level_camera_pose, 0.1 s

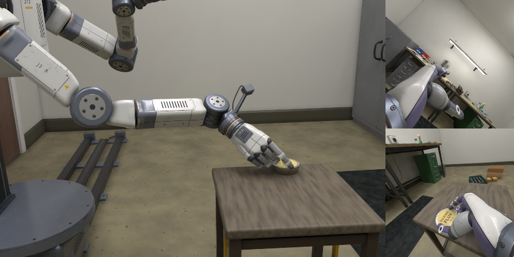R 217 381 938, 72 69 4, 16 -11 -98, 31, tips 27 18 123, 17 81 125, 6 45 63, -10 42 56, -22 42 51. L -15 -87 1184, 65 -9 -75, -69 33 -64, 96, tips 15 12 123, 21 -106 124, 4 -106 125, -13 -107 122, -28 -104 102. Camera 857, -1 29 96, 100 3 0
R554595484572569504516489402031t500500500i500500500m500500500r500500500l500500500 L496478546565491425431533436096t500500500i500500500m500500500r500500500l500500500

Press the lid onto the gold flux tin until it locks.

R555598483569572507516495401016t490518497i500478496m500499500l501500500 L497479546565492425431533436096
